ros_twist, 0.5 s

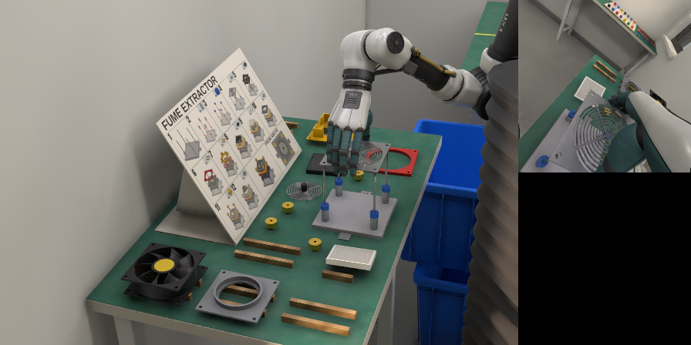R 392 -165 146, -1 3 -100, 59 80 2, 96, tips 15 -20 118, 22 112 120, 4 112 122, -12 111 120, -28 105 102. Base. Camera 897 1071 893, -20 -84 -50, -96 26 -6

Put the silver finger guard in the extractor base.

twist: {linear: {x: 0.001, y: 0.001, z: -0.013}, angular: {x: -0.01, y: -0.03, z: -0.01}}
gripper: {position: 0.096}
thumb: {thumb_x: 0.000, thumb_y: 0.000, thumb_z: 0.000}
index: {index_x: 0.000, index_y: 0.000, index_z: 0.000}
middle: {middle_x: 0.000, middle_y: 0.000, middle_z: 0.000}
ring: {ring_x: 0.000, ring_y: 0.000, ring_z: 0.000}
little: {little_x: 0.000, little_y: 0.000, little_z: 0.000}
cmd_vel: {linear: {x: 0.000, y: 0.000}, angular: {z: 0.000}}
